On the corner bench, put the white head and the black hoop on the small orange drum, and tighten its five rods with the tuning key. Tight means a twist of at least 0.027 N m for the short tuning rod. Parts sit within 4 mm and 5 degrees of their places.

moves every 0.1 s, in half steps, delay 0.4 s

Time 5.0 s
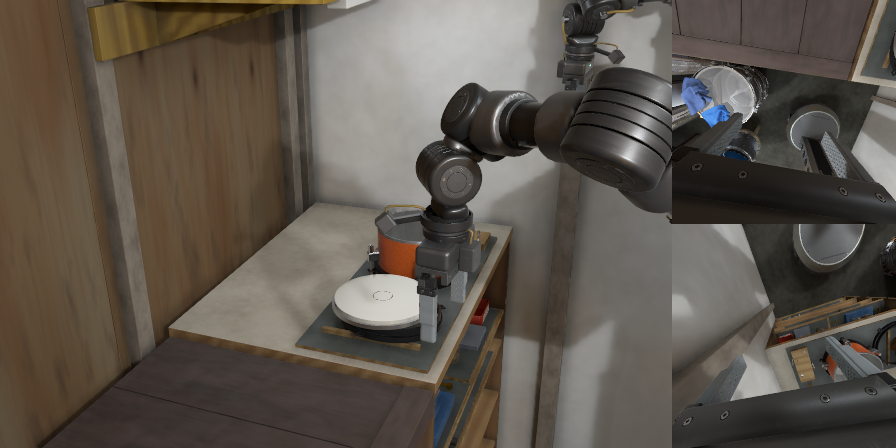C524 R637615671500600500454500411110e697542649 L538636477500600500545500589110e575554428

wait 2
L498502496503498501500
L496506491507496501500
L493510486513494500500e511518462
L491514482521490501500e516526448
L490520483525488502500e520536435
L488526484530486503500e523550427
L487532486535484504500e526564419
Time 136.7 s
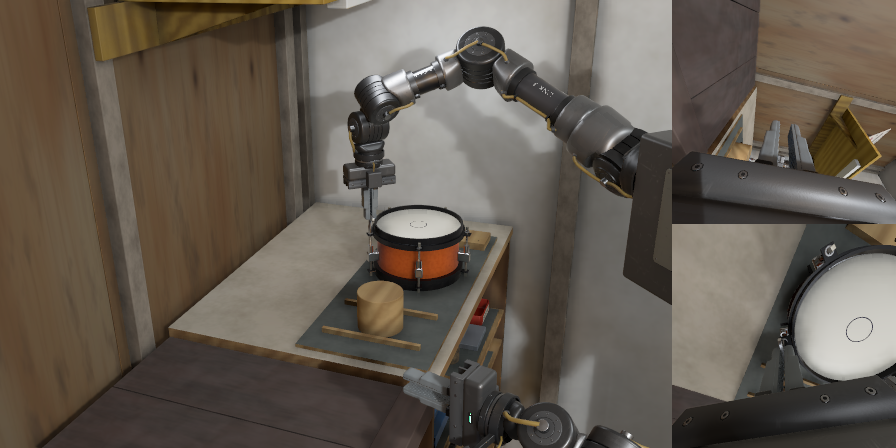C524 R516665644500600500595500530004e576574639 L525659474422502562499400501014e632672399

R514466498500494500500
R532472496500490500500
R560474496500482500500
R584476495500476500500
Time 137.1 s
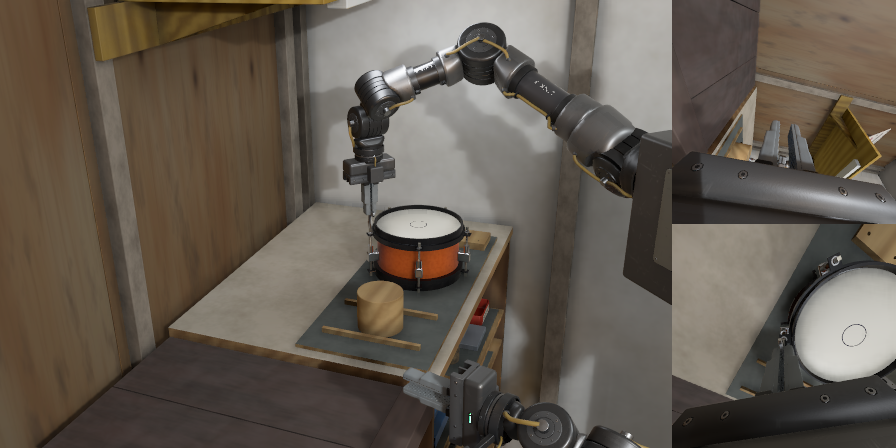C524 R516662644500600500593500538004e576572638 L525659474422502562499400501014e632672399

R604484493500470500500
R614494491500468500500
R618500491500466498500e602484537
R618500491500466498500e600472521
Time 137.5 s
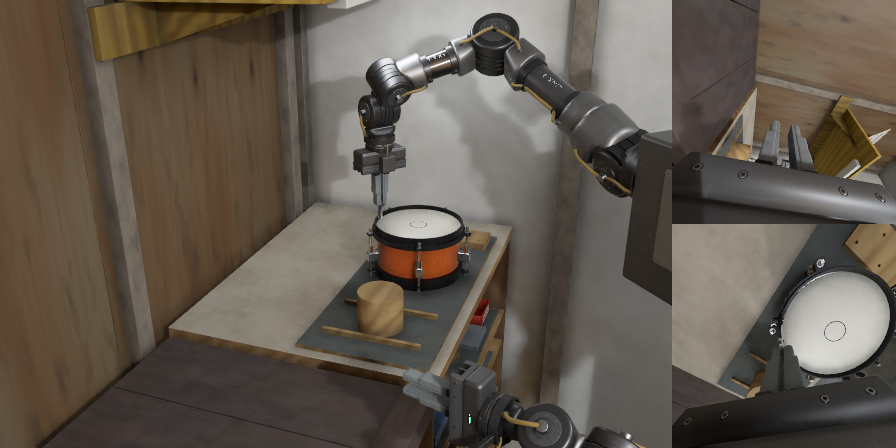C524 R525656643500600500589500547004e583568641 L525659474422502562498400501014e632672399

R620500491500468498500e601472515
R614500491500470498500
R596504494500476498500
R574508494500484498500e562502510
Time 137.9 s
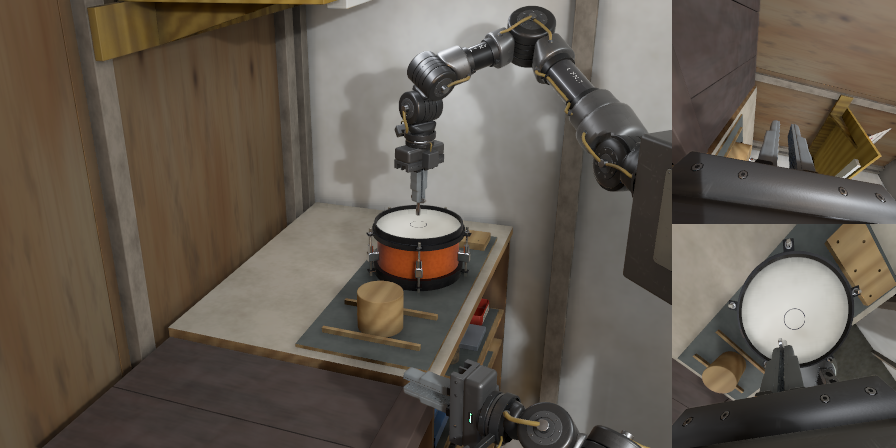C524 R547655642499600500576501565004e603566651 L525659474422502562499400501014e632672399

R542510497e536510510
R518508500e515510506
hold
R502502500500498500500
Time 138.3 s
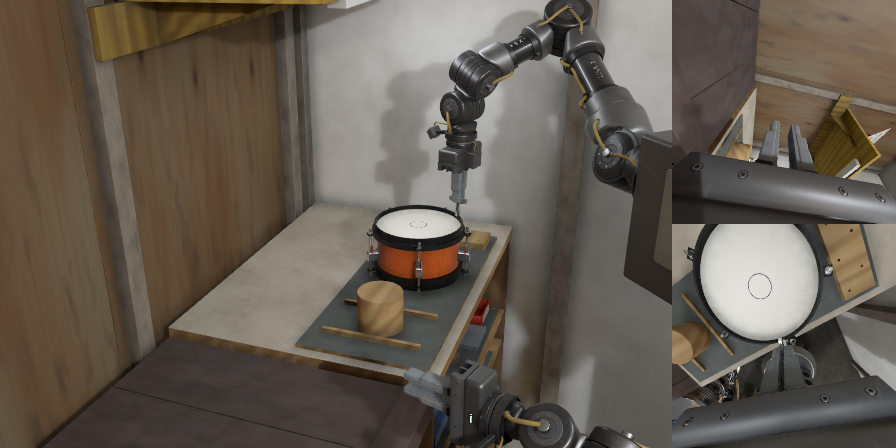C524 R568655640499600500562500579004e623562654 L525659474422502562499400501014e632672399

hold
hold
hold
R500514500
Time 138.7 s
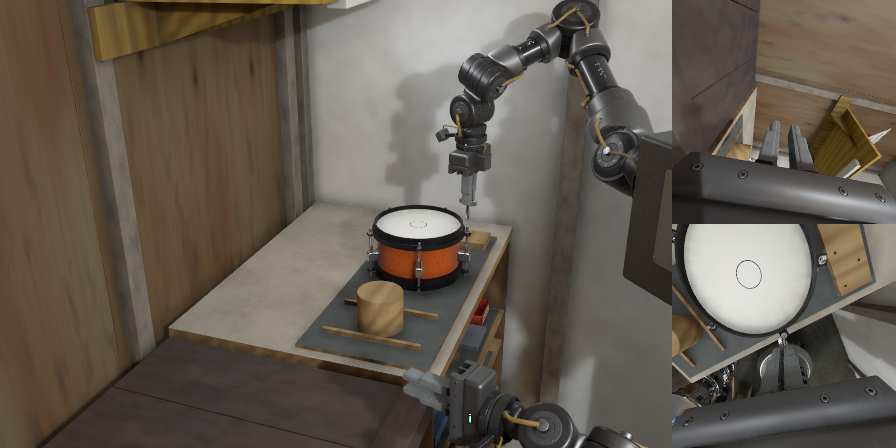C524 R572657640500600500561500580004e628563655 L525659474422502562498400501014e632672399

R500528500
R500528500
R500518500
R500512500
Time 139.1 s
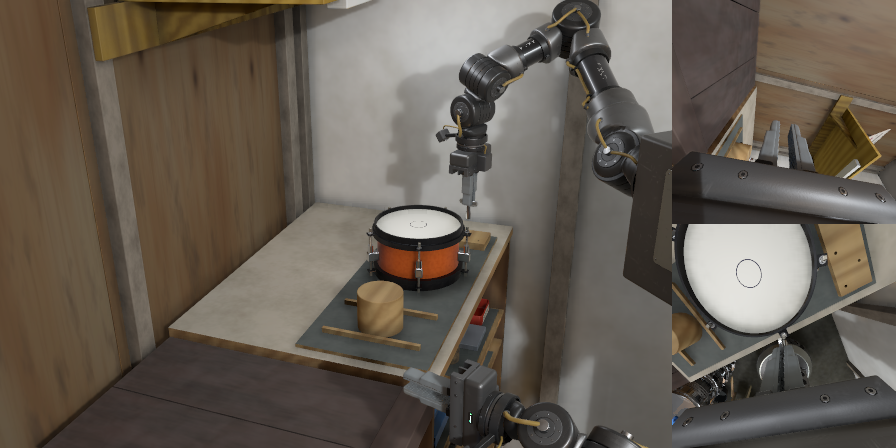C524 R572657640500600500560500580004e628564655 L525659474422502562499400501014e632672399

R502510498
hold
hold
hold
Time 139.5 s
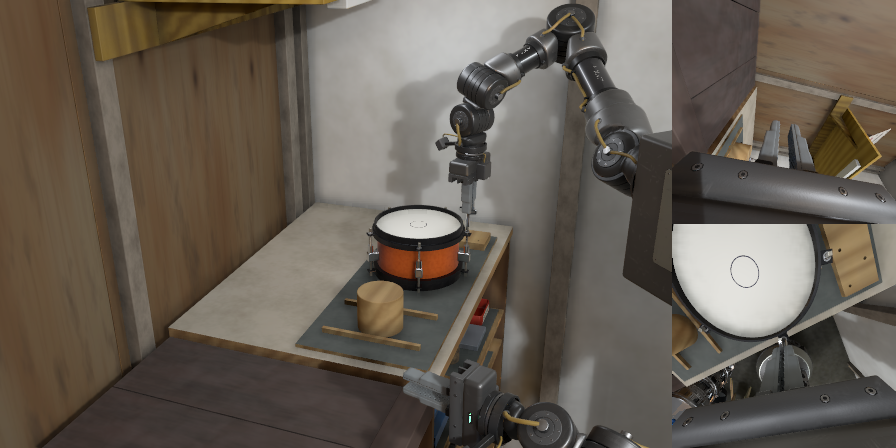C524 R572662640500600500560500580004e626566657 L525659474422502562498400501014e632672399

hold
hold
hold
R502500500
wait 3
R502504498
R502508498500500500540
R502506498500500498540
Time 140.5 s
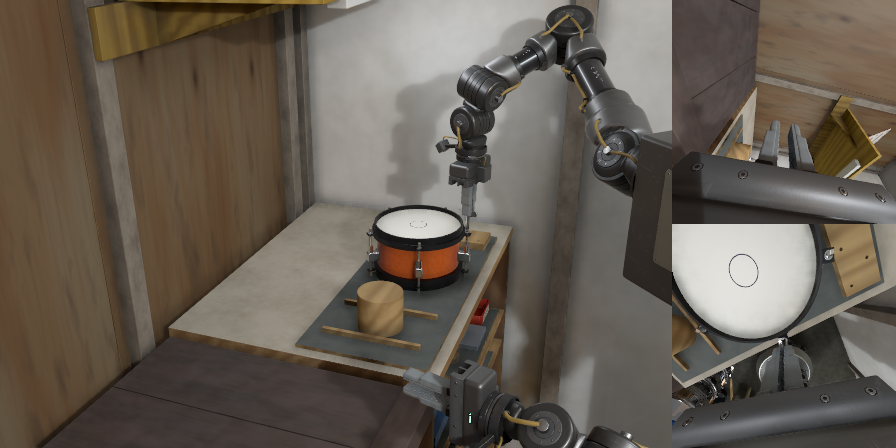C524 R572663640500600500560500580004e626567657 L525659474422502562499400501014e632672399

R502502500500500498540
R502500500500500500540
R500500500500500500527
hold
R499500504
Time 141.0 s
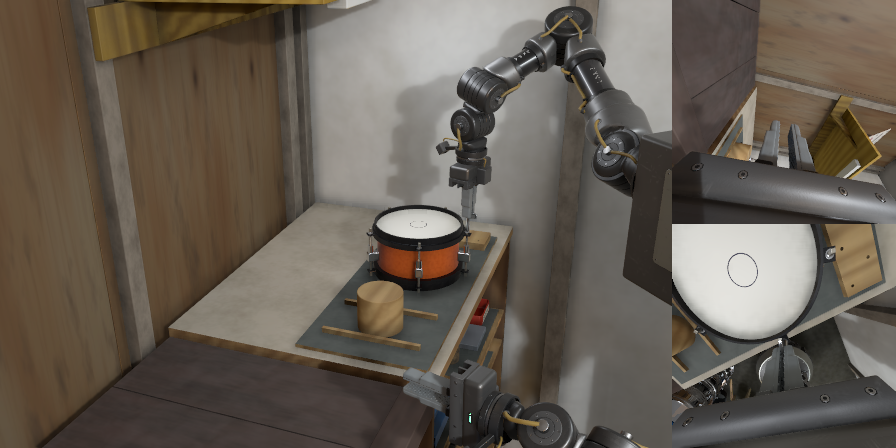C524 R572664640500600501560500580004e625568658 L525659474422502562498400501014e632672399

R495502523500498500500
R492502545500496500500
R503502554500494500500
R520502548500492500500
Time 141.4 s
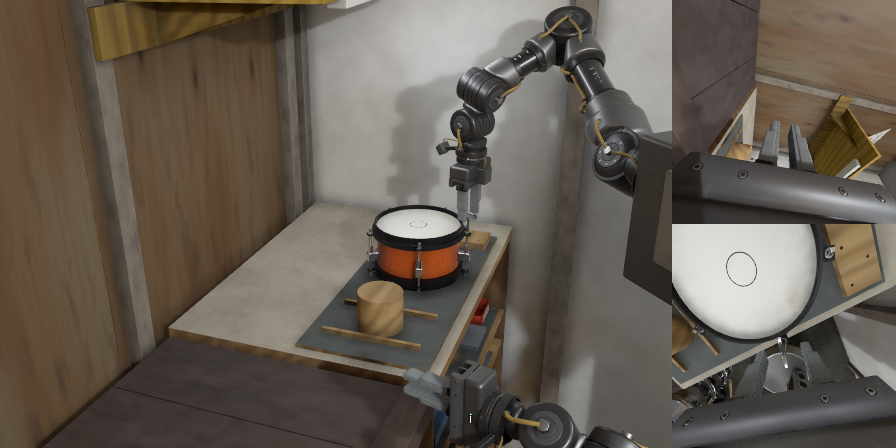C524 R573664640500600501560500580046e625568658 L525659474422502562499400501014e632672399

R540500527500492500500
R549498504500494500500
R542498478500494500500
R527500462500492500500
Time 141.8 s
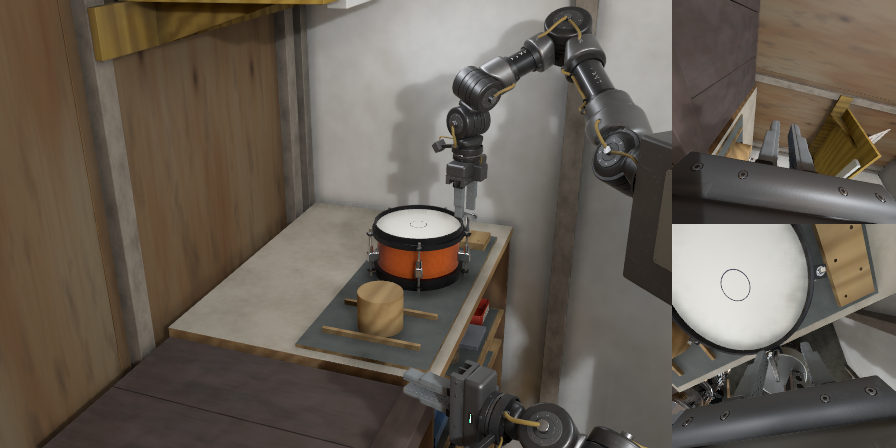C524 R572665647500600500558500582046e626568658 L525659474422502562499400501014e632672399

R502500453500492500500
R480500456500492500500
R460502473500494500500
R449502495500494500500
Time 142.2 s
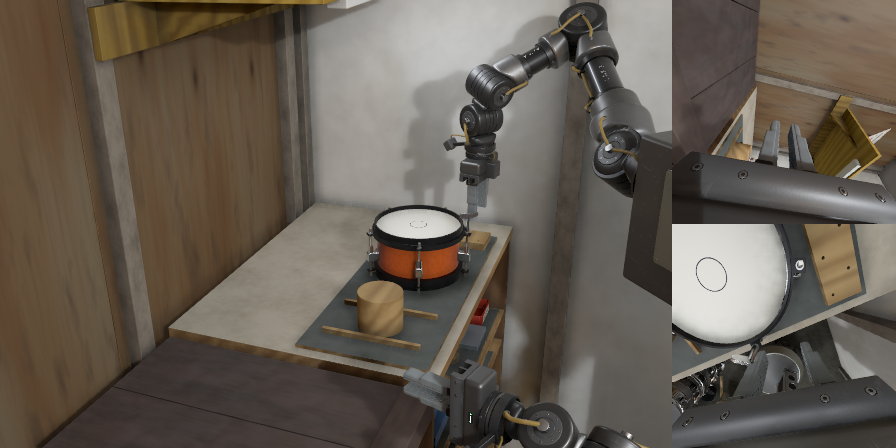C524 R580665649500600500554500584046e634566657 L525659474422502562499400501014e632672399

R454500518500494500500
R467500539500492500500
R494500547500492500500
R516500546500492500500
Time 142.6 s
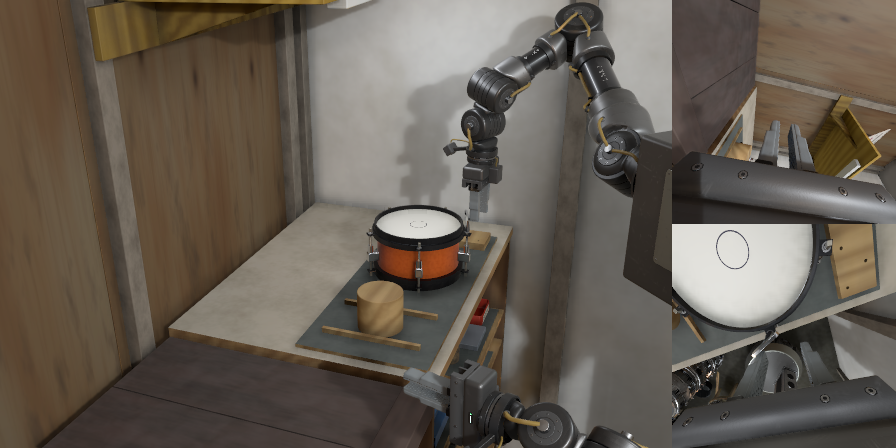C524 R577665641500600500549500587046e630566657 L525659474422502562499400501014e632672399

R538498529500494502500
R546498510500494502500
R544500484500492500500
R532500464500492500500
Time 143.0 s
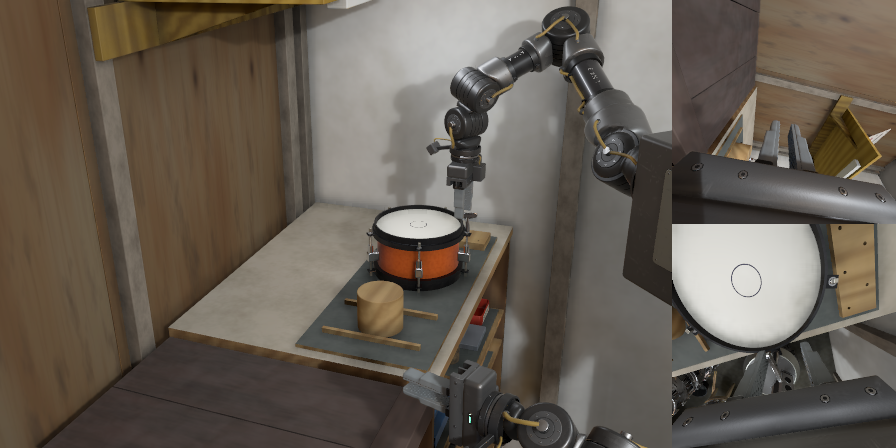C524 R571665647500600500544500590046e625568658 L525659474422502562498400501014e632672399

R506500453500492500500
R484500454500494500500
R464502468500494498500
R450502488500494498500
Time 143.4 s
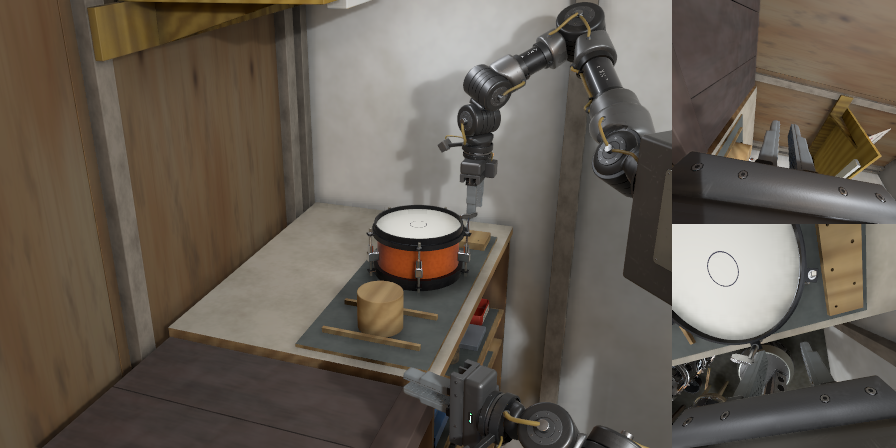C524 R579665650500600500540500592046e633566657 L525659474422502562499400501014e632672399

R451500514500492500500
R464500535500492500500
R490500548500492500500
R512500549500494502500
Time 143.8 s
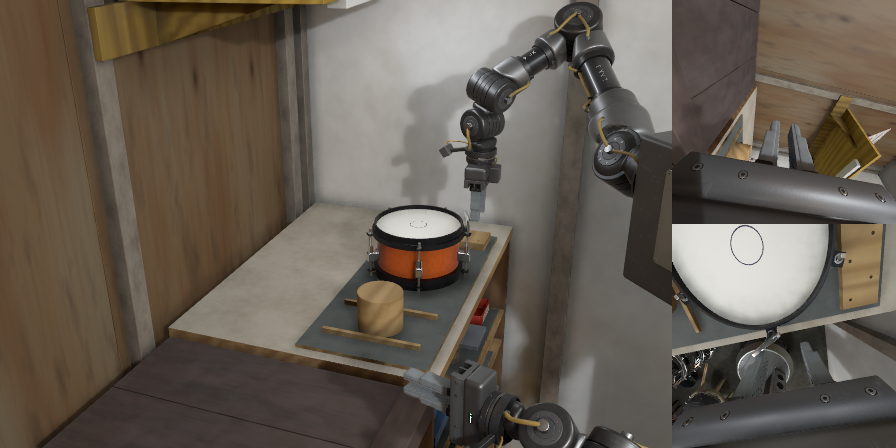C524 R577665641500600500536500593046e629566657 L525659474422502562499400501014e632672399

R533498534500494502500
R544498514500494500500
R545500488500492500500
R534500467500492500500
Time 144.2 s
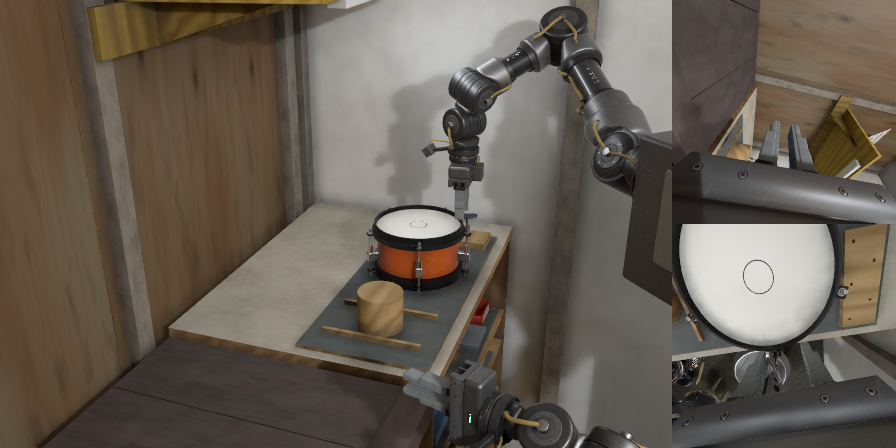C524 R570665647501600500530500595046e624568657 L525659474422502562498400501014e632672399

R512500454500492500500
R490500453500494500500
R467502464500494500500
R452500484500492500500
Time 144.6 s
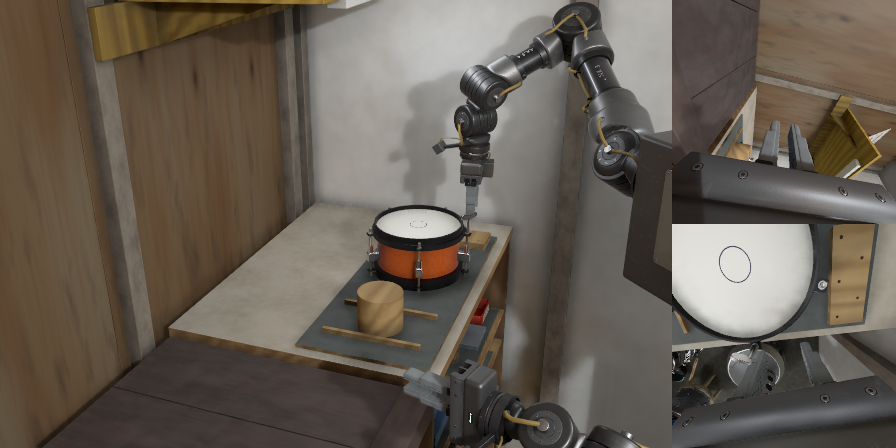C524 R577665651500600500526500597046e631566657 L525659474422502562499400501014e632672399

R451500510500492500500
R460500531500492500500
R484500544500494500500
R506500548500494500500
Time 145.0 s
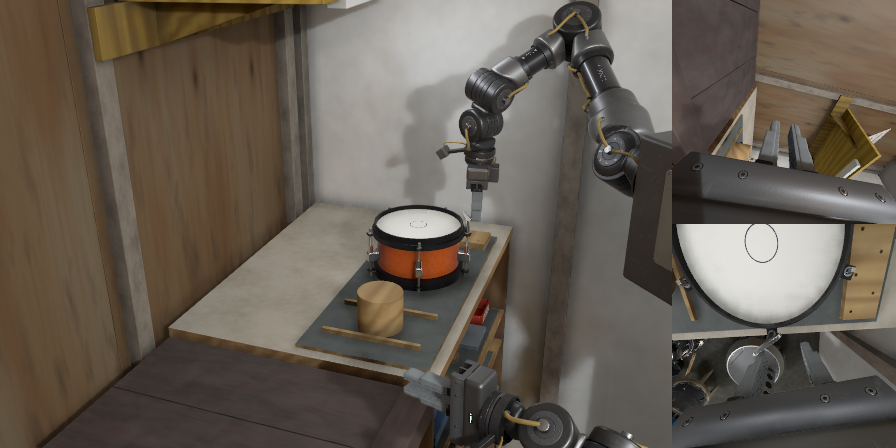C524 R576665642500600500521500598046e629566657 L525659474422502562499400501014e632672399

R531500536500494500500
R545500518500492500500
R545498492500492500500
R537498475500494500500
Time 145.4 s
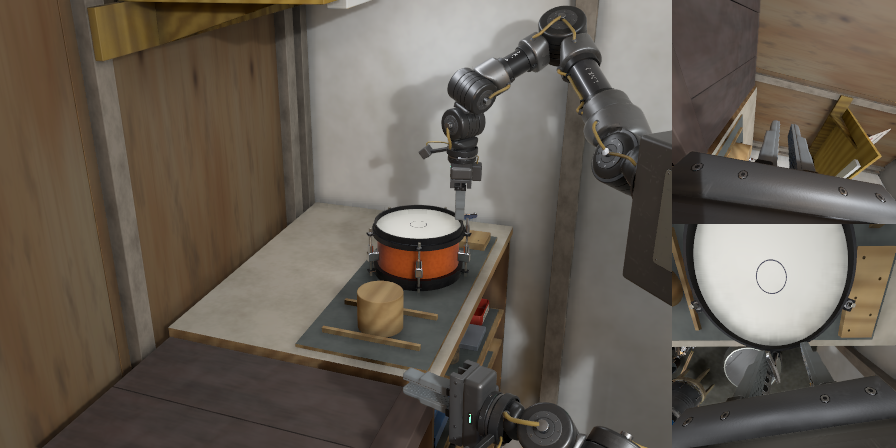C524 R569666647500600500516500599046e623567657 L525659474422502562498400501014e632672399

R523500477500496500500
hold
hold
hold
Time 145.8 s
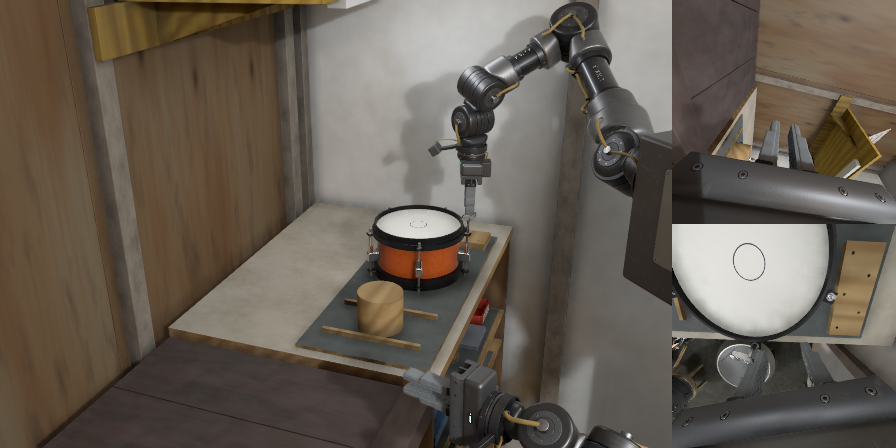C524 R576666651500600500511500599046e630565657 L525659474422502562499400501014e632672399

hold
hold
R493498477502498500500
R485500460500494500500
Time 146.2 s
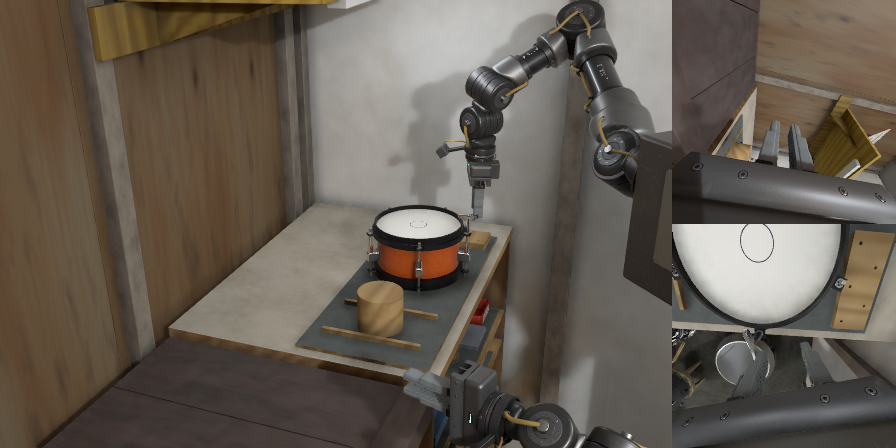C524 R579666648500600500509500600046e632565656 L525659474422502562499400501014e632672399

R469500460500492500500
R455500480500492500500
R450500504500494500500
R457502528500494500500
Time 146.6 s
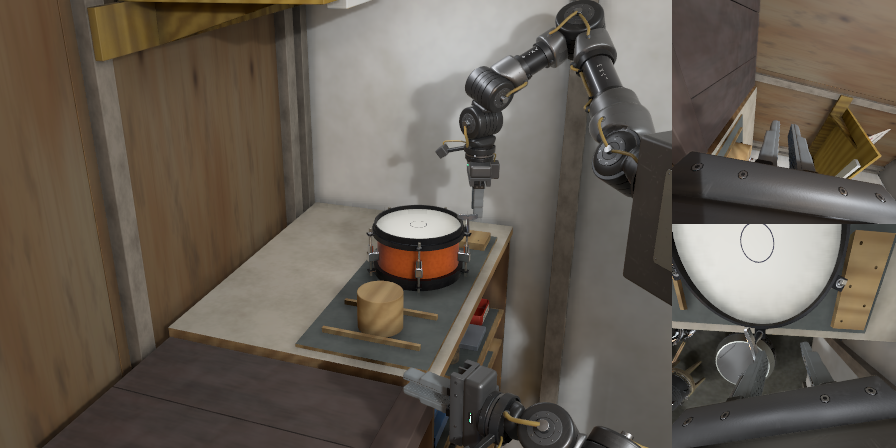C524 R578666647500600500509500600046e631565656 L525659474422502562499400501014e632672399

R480500545500492500500
R502500548500492502500
R527498539500494502500
R543500523500494500500
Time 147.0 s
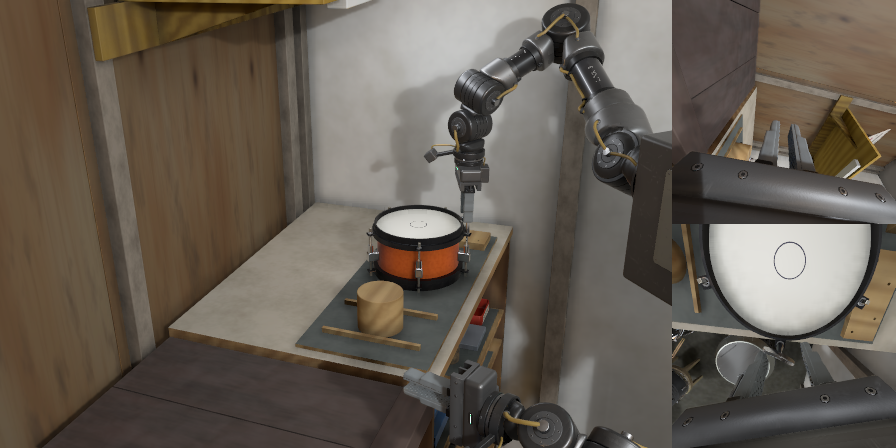C524 R570666642500600500503500600046e623567657 L525659474422502562499400501014e632672399

R546500496500492500500
R544500478500492500500
R542498480
R539498493
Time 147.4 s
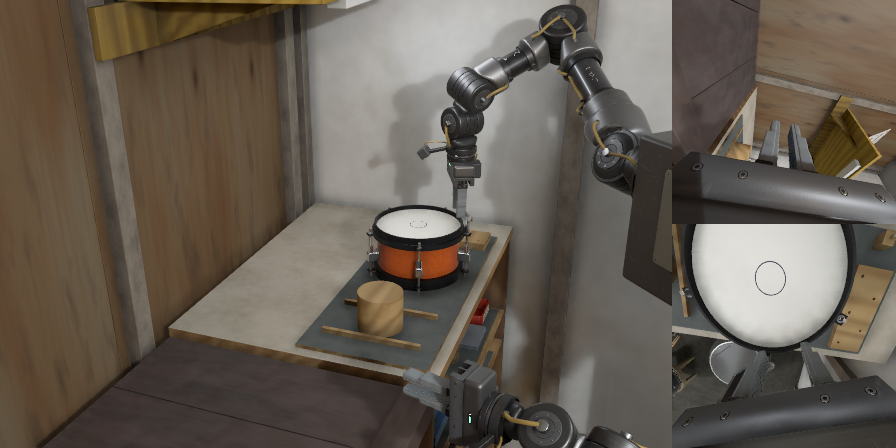C524 R570666651500600500498500600046e624567657 L525659474422502562498400501014e632672399

R524500481
R503500459500500500490
R468498452
R442496459500500500488
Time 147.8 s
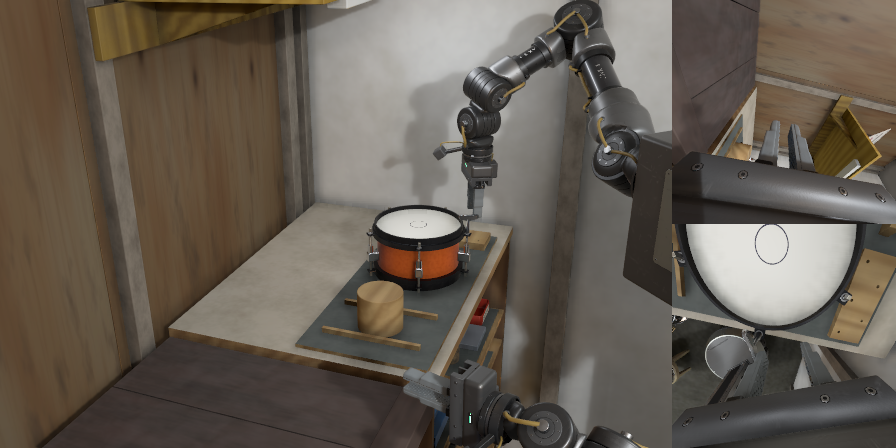C524 R579666649500600500494500600046e632564656 L525659474422502562499400501014e632672399

R449498476e450518506
R473500491500500500470
R494500501500500500500
hold
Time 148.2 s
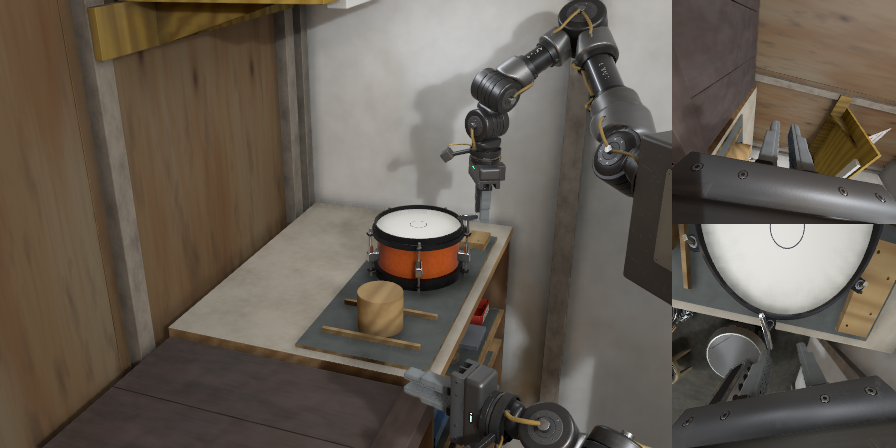C524 R580666643499600500494500600036e631564656 L525659474422502562499400501014e632672399

hold
R502500500500506500500
R502500500500536500500
R502498500500566500500
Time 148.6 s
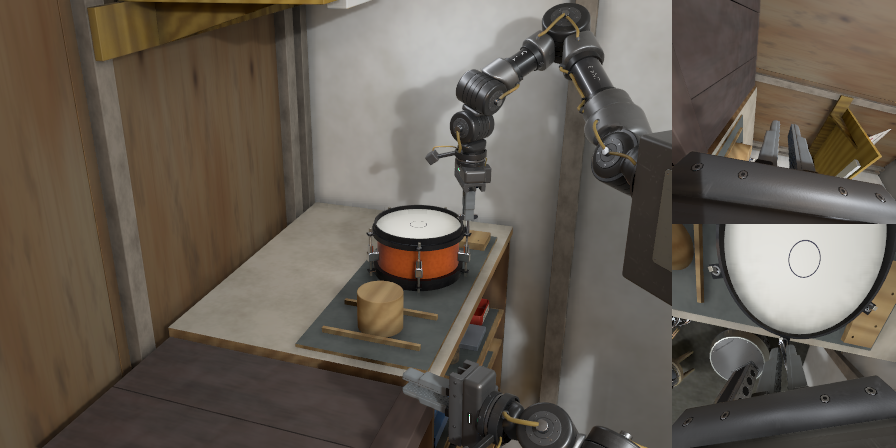C524 R572665640500600500494500600004e624566657 L525659474422502562499400501014e632672399

R502498500500568498500
R502498500500548498500
R502498500500524500500
hold
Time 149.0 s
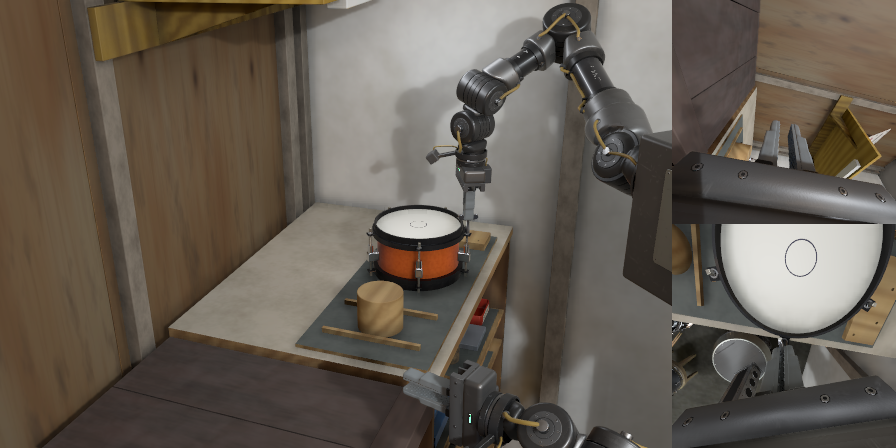C524 R572665640499600500503500600004e625566657 L525659474422502562498400501014e632672399

hold
R502498500500508498500
R502498500500512498500
R502498500500510500500
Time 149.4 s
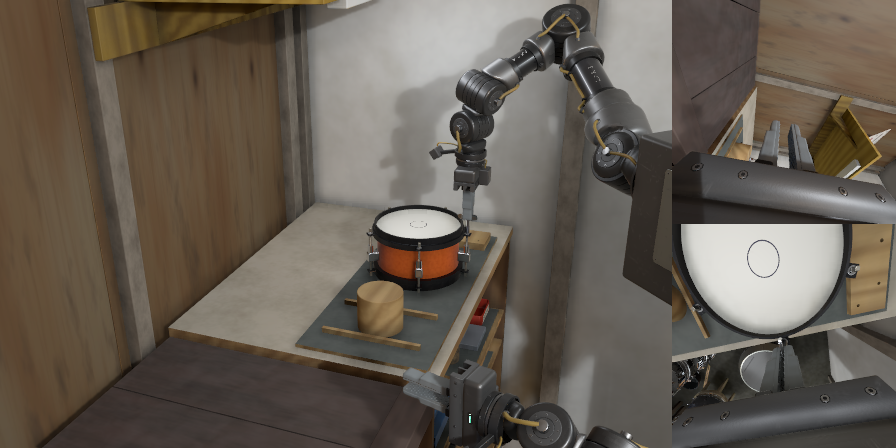C524 R572665640500600500537500593004e625566657 L525659474422502562498400501014e632672399

hold
hold
R502498500500490498500
R502498500500476498500
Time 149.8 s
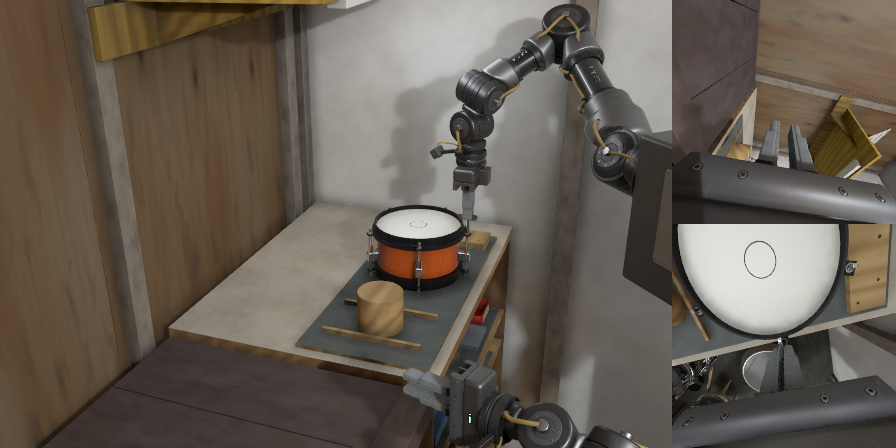C524 R572665640500600500540500591004e624566657 L525659474422502562498400501014e632672399

R502492498500478500500
R502484498500486500500
R502474500
R500468502500500500500
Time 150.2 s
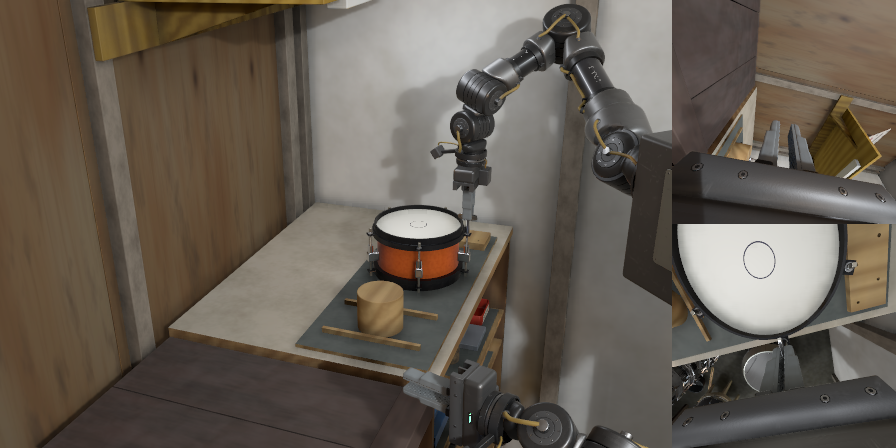C524 R572665640500600500539500592004e624566657 L525659474422502562498400501014e632672399

R492472515500512500500
R482480535500524500500
R466484563500542500500
R455488587502558500500
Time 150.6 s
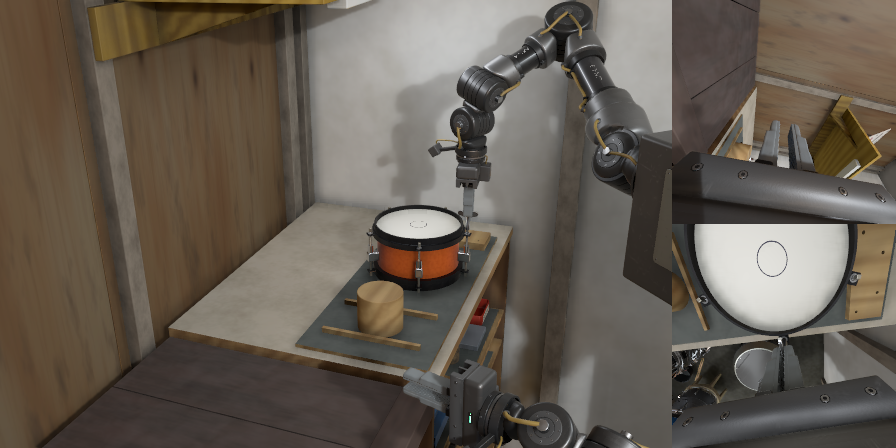C524 R573663640500600500528500596004e625565656 L525659474422502562499400501014e632672399

R449492601502572500500
R443496608500580500500
R444500610500584500500
R444502610502586500500
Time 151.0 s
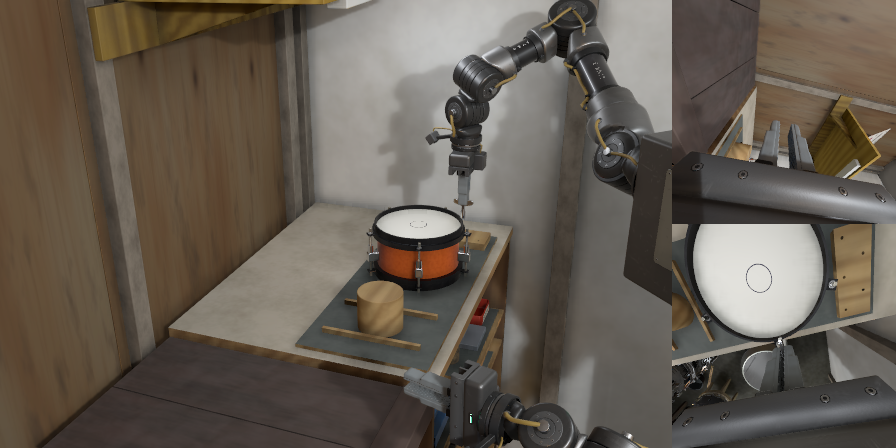C524 R569658647500600500544500590004e625563655 L525659474422502562499400501014e632672399

R442500612504588499500
R443500608504584499500
R454500593502568502500
R462502578502554502500
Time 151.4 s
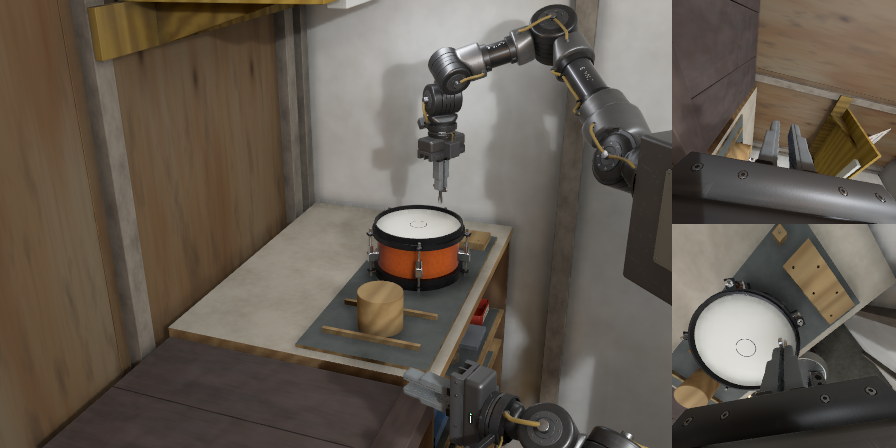C524 R558657668501600499583500555004e616567656 L525659474422502562499400501014e632672399

R466500567502544502500
R466508565502540500500e413542465
R464516565500538500500e421556470
R471530554500530500500e448562485
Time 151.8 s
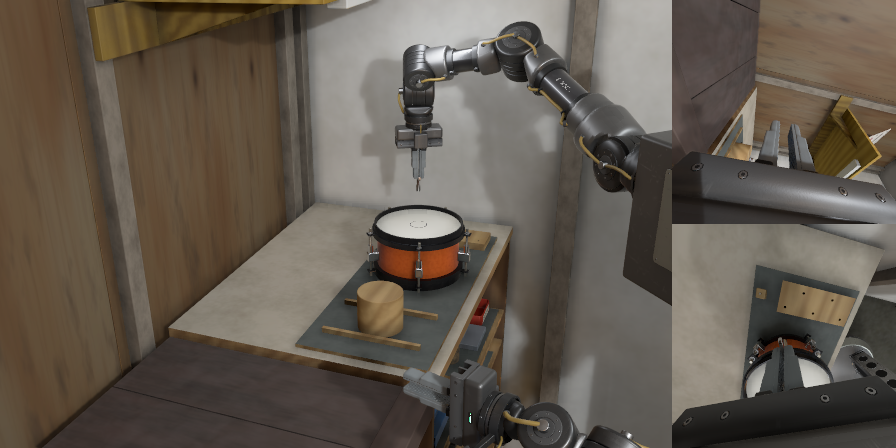C524 R547657689501600499600499502004e598576654 L525659474421502562498400501014e632672399

R483546537500518502500
R492560519500508502500
R499570508
R498568500
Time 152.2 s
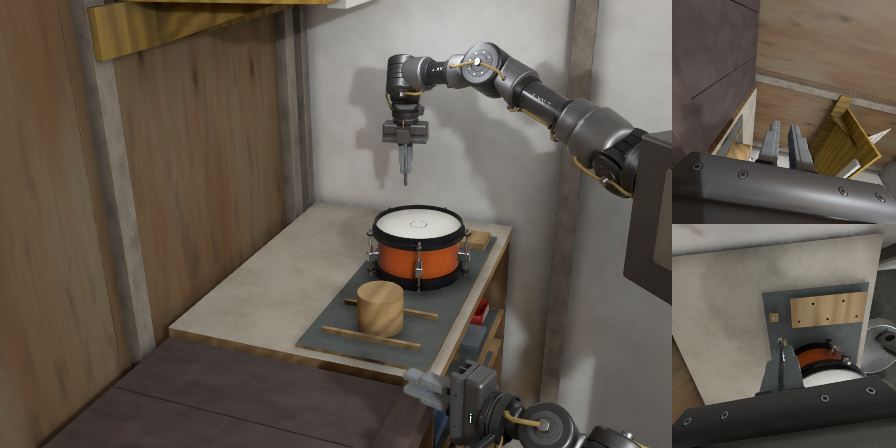C524 R540658702501600500596499472004e580585647 L525659474422502562498400501014e632672399

R500562498
R500546500
R500528500
R500514500
